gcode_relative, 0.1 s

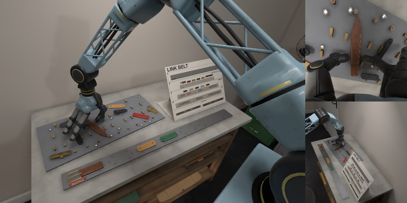R 787 87 37, -1 5 -100, -19 98 5, 35, tips 0 -30 158, 30 125 157, 0 28 160, -30 123 159. Camera 161 298 633, 57 -57 -59, -67 -74 6

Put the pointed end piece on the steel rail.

G91 G1 X0.0 Y0.0 Z0.0 A0.0 B0.0 C0.0 S35.0
